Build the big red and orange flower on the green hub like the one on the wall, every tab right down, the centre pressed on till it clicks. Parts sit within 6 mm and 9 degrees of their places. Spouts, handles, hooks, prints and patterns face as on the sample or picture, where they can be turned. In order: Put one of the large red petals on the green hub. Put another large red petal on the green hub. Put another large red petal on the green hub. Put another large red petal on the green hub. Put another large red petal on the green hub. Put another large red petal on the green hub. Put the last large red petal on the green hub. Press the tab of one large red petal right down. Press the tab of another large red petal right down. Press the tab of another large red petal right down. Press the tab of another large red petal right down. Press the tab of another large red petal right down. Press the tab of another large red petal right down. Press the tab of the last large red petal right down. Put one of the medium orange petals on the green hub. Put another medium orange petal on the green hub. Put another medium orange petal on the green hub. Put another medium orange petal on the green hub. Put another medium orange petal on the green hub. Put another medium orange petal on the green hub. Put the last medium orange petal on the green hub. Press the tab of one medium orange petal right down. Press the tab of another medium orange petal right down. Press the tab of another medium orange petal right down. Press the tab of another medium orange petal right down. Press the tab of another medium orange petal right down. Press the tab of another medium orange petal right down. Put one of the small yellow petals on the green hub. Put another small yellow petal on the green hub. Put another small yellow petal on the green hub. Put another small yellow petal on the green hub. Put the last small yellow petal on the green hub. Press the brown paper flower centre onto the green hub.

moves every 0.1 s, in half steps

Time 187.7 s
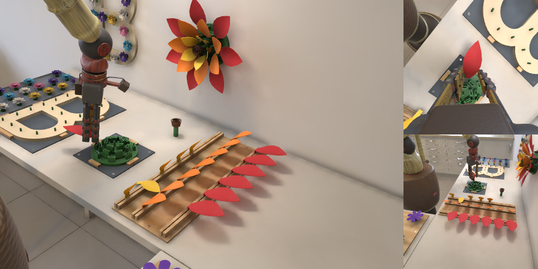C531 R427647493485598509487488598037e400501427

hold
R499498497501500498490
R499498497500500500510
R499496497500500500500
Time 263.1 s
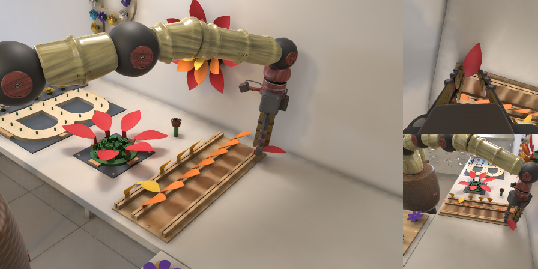C531 R551651491493600496476494403037e466565439

R495476496
R495452496
R495420496
R486410496501504498500
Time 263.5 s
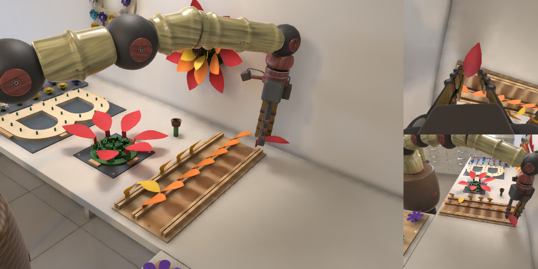C531 R551642491493600496476494403037e465561439

R465424494501512498500
R443448493498522499500
R430464493498528499500
R417478494498534499500
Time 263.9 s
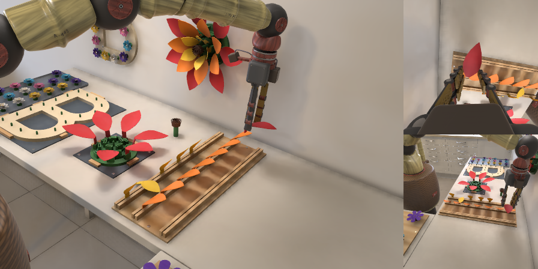C531 R539629490494600497459495409037e457541436

R401488489498540499500
R391494488498544499500
R389494487498546499500
R389496487497546501500
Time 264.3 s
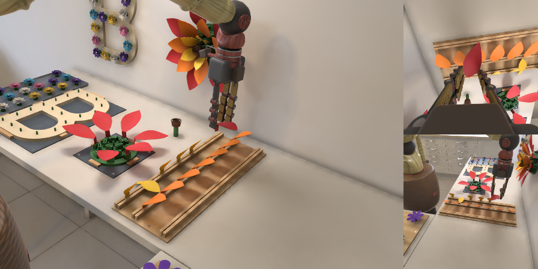C531 R518629488495600497434494425037e442521432

R389496487497546501500
R391496488497546501500
R391496488497546501500
R389496487498546504500
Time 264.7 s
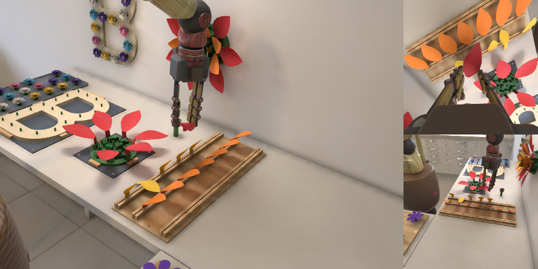C531 R491629485494600497410494456037e427509428

R389496487498548504500
R391496488496548503500
R391496488496546503500
R391498486498546504500
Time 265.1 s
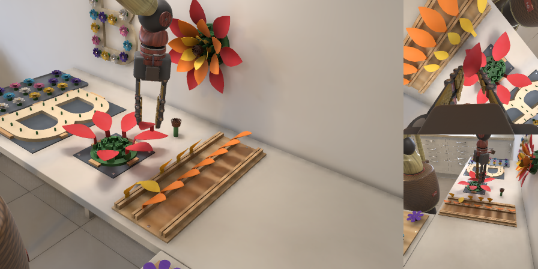C531 R467629483493600498401492491037e413500423

R391498486498546504500
R391496486498546504500
R391496488498546504500
R393504487498546504500
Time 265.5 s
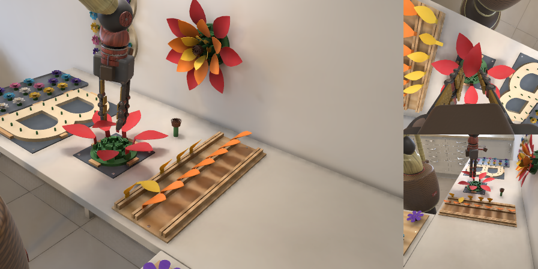C531 R446629481491600499403492522037e400494417

R401512489498544504500
R428532493500530504500
R462548495501516503500
R488550497499508502500
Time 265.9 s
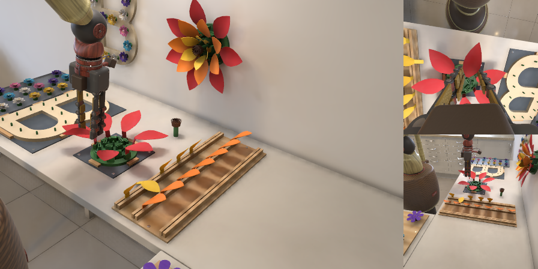C531 R430637479490600500411491544037e395494416

R496538498
R498518499
R498504495
R500498496
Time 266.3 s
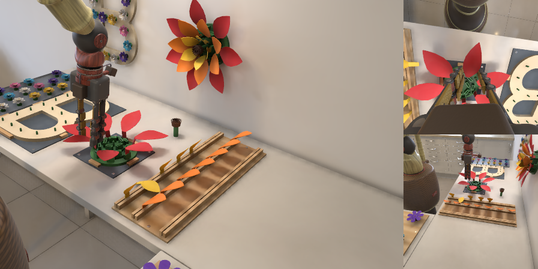C531 R429642479490599500411491545037e397496419

hold
hold
hold
hold
hold
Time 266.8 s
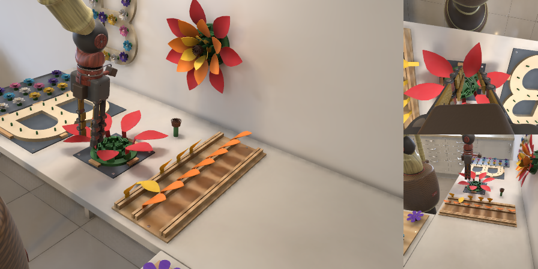C531 R430642479490599500411491545037e397496419

hold
hold
R504496497
hold
hold
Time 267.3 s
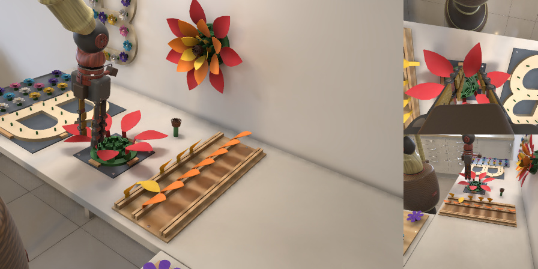C531 R430642479490599500411491545037e397496419

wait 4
R499502497502498501500
R499506497503498504500
R499508497
R501508498
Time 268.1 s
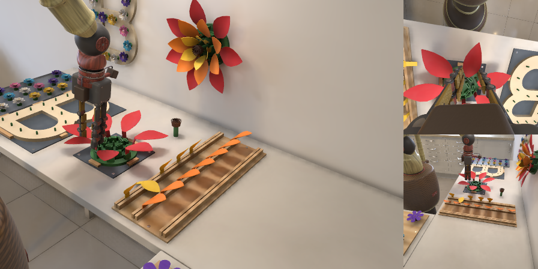C531 R430643479488599501411489544037e398497420

R499506497
R499504497
R499502497
R502502496
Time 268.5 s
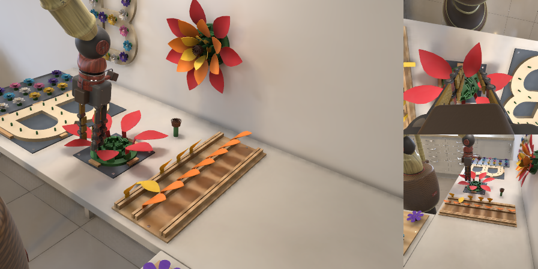C531 R430645479488599501411489544037e399498421

R502504496
R499506497
R499506497
R501506498
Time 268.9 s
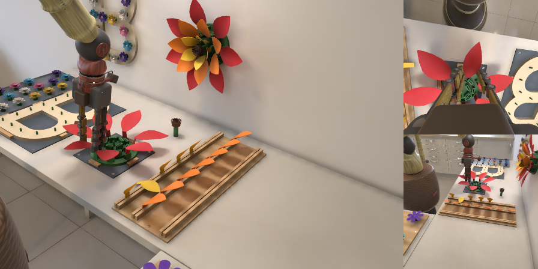C531 R430646479488599501411489544037e399498422

hold
hold
hold
hold
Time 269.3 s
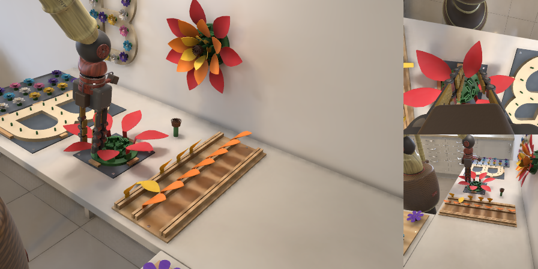C531 R430647479488599501411489544037e400499422

hold
R499498497500500500520
hold
hold
hold
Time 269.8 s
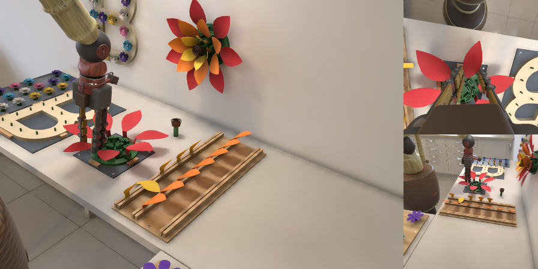C531 R430647479488599501411489544037e400499422

hold
hold
hold
hold
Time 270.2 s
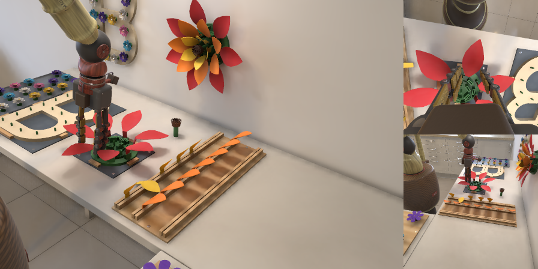C531 R430647479488599501411489544054e400499422

hold
hold
hold
hold
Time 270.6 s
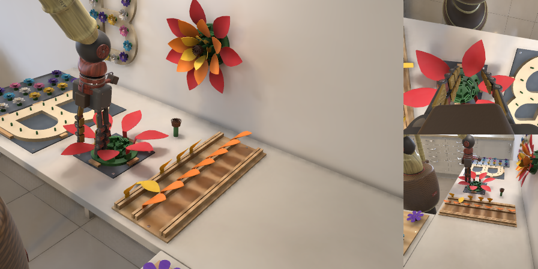C531 R430647479488599501411489544057e400499422

R506484501
R512470503
R510460502
R504460500
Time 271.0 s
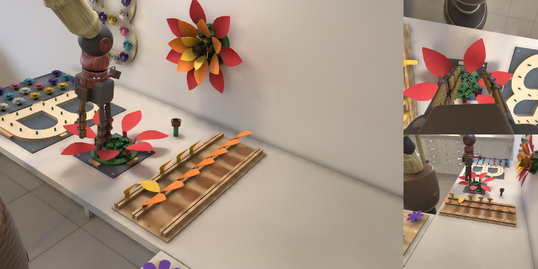C531 R431642480488599501411489544057e399497420

R503474499
hold
hold
hold
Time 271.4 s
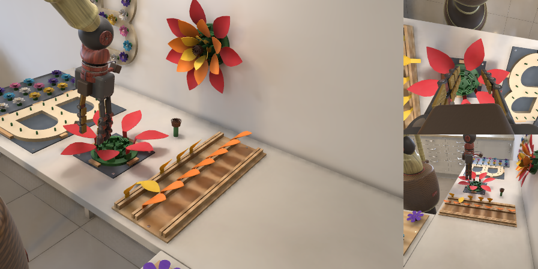C531 R432640480488599501411489544057e398496419

R499496497
R498494499500492496460
R496494503501480489460
R496496505503470484460
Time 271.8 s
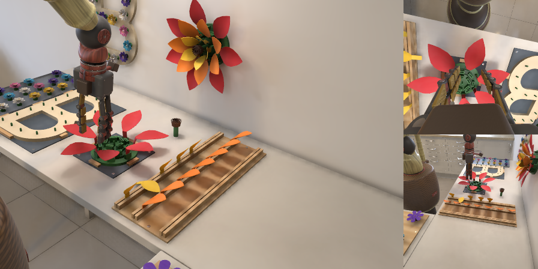C531 R432639481492600500408492538057e397495419

R495496506504464482500
R495496506505462480460
R497496507507464481460
R497496507509464482460
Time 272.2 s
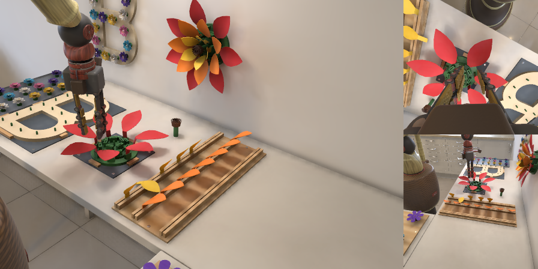C531 R431639483506600504401505511031e392494417

R497498507509462482500
R497504507507468486500
R496516503506480492500
R499516502504490495500
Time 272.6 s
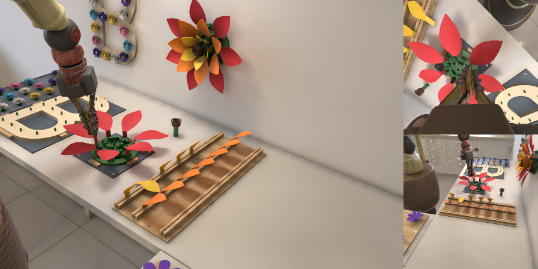C531 R430641485514598511402516489000e389494415

R501508498
R499500497501498498500
hold
hold
